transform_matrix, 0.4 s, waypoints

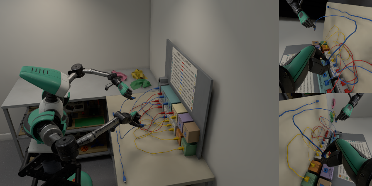R 607 -202 200, 71 -2 -70, 2 100 0, 3, tips 15 35 124, 16 61 125, 7 45 64, -10 42 57, -21 42 52. L 614 154 200, 71 -1 -70, 2 100 0, 4, tips 17 -33 124, 16 -59 126, 7 -45 63, -10 -43 57, -21 -41 52. Base. Camera 369 -1365 1091, 18 86 -48, 98 -20 -1
right matrix: -0.702 0.025 0.712 0.607 0.019 1.000 -0.016 -0.202 -0.712 0.002 -0.702 0.200; gripper: 0.003; thumb: 0.015 0.035 0.124; index: 0.016 0.061 0.125; middle: 0.007 0.045 0.064; ring: -0.010 0.042 0.057; little: -0.021 0.042 0.052
left matrix: -0.699 0.016 0.715 0.614 0.010 1.000 -0.012 0.154 -0.715 -0.002 -0.699 0.200; gripper: 0.004; thumb: 0.017 -0.033 0.124; index: 0.016 -0.059 0.126; middle: 0.007 -0.045 0.063; ring: -0.010 -0.043 0.057; little: -0.021 -0.041 0.052
base: 0.000 0.000 0.000

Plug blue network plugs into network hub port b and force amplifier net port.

right matrix: -0.705 0.025 0.709 0.611 0.019 1.000 -0.016 -0.202 -0.709 0.002 -0.705 0.197; gripper: 0.000; thumb: 0.015 0.041 0.123; index: 0.017 0.054 0.123
left matrix: -0.702 0.015 0.712 0.617 0.010 1.000 -0.012 0.154 -0.712 -0.001 -0.702 0.198; gripper: 0.000; thumb: 0.017 -0.040 0.122; index: 0.017 -0.051 0.124
base: 0.047 -0.005 0.000
